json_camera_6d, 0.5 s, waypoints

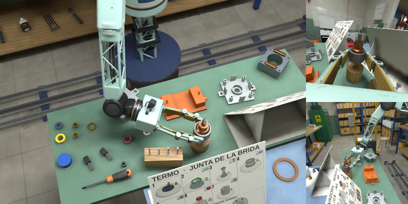R 177 108 1293, 95 30 -1, -27 82 -51, 68. Base. Camera 1286, -3 -53 -85
{"arm": {"position": [0.177, 0.108, 1.293], "rotation": [0.142, -0.486, -0.862, -0.265, 0.821, -0.506], "gripper": 0.068}, "base": [0.000, 0.000, 0.000]}

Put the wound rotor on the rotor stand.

{"arm": {"position": [0.177, 0.114, 1.302], "rotation": [0.147, -0.489, -0.860, -0.262, 0.819, -0.510], "gripper": 0.057}, "base": [0.000, 0.001, 0.000]}
